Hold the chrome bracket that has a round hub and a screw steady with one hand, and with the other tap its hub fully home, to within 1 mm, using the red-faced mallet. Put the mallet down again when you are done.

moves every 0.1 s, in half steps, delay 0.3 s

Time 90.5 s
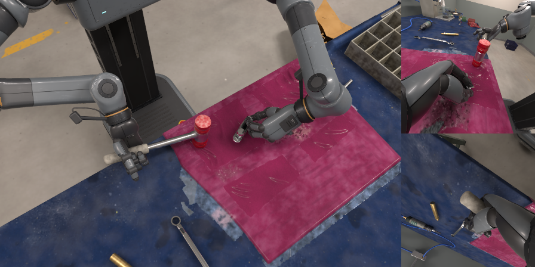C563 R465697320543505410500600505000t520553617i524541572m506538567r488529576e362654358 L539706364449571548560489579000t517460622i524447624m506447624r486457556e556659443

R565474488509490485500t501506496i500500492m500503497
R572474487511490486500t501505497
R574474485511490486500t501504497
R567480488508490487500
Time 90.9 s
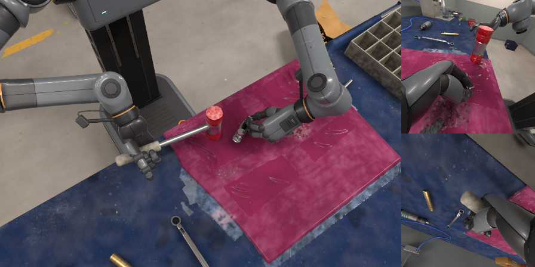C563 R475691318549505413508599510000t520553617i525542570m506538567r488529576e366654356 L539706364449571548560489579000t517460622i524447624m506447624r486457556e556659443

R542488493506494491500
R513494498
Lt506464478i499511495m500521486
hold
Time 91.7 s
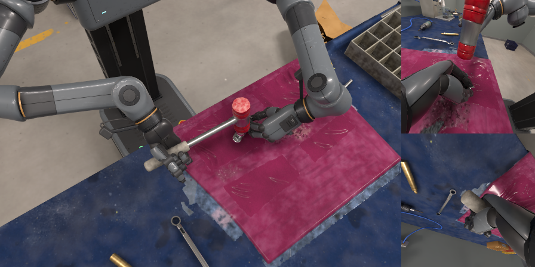C563 R493685315556505417517597517000t520554615i525541568m506538566r488529576e378657351 L539706364449571548560489579000t517460622i524446624m506447623r486457556e556659443

R485358495522496449500
R483348495524494445500
R483348495525492444500
R485348493523492443500
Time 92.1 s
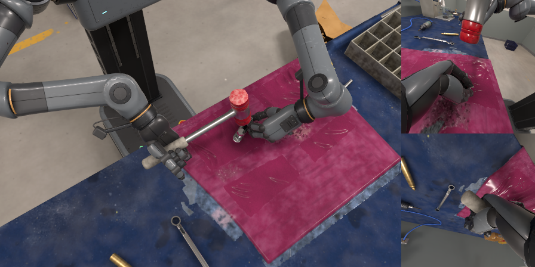C563 R492676314558502418529593523000t520554615i525541568m506538566r488529576e372653353 L539706364449571548560490579000t517460622i524446624m506447624r486457556e556659443

R491382496518494457500
R494446497510498479500
R508564499492500519500t502507496i500501495m500504498
R526712503474500566500i500501494
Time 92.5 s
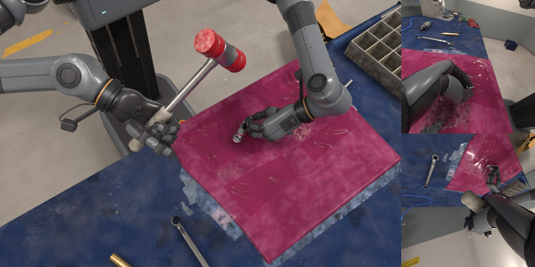C563 R489642313560490421562569538000t520554615i525541568m506538566r488529576e361641358 L539706364449571548560489579000t517460622i524446624m506447623r486457556e556659443

R537806509462500597500t502507496i500500493m500504499
R543830512458502608500t501507496i500500492
R524680515477500561500
R491406506514500470500t501506496m500504498
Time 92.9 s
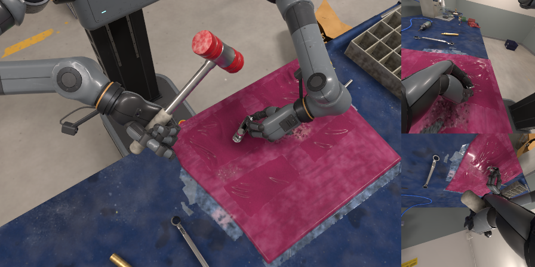C563 R490656313562495422550580534000t521555614i525541568m506538566r488528575e364645356 L538706364449572548560489579000t517460622i524446624m506447623r486457556e556659443

R460226495539500412500
R455164492546498393500t503507495i500501495m500502496
R468240496538496415500t503508495i500501494m500502495
R492372497518498457500t503509494i500500493m500502494
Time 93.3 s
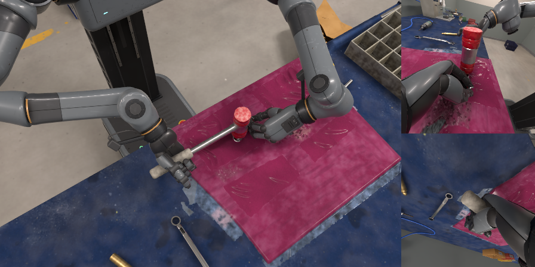C563 R495688314561505421519596521000t521556613i525541567m506539567r488529576e375657352 L540707364449571548560490579000t516460622i524447624m506446624r486457556e556659444

R515548497496500513500t503510493i500500492
R529710499474500566500t503510493m500502495
R535804507460500596500t503511492
R540832513458500606500
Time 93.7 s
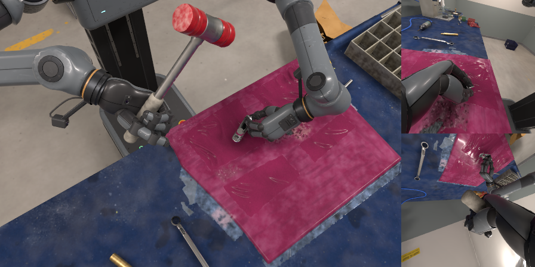C563 R487635313560488421567562541000t522557611i525542567m506538566r488528575e359639360 L538706365449572548560489579000t517460622i524446624m506447623r486457556e556659443

R526680515477500559500
R491406502513500472500
R461226491540500414500t500504499i500501496m500504498r500499498
R454162494547498391500t501507497i500501494m500505499 L491498504
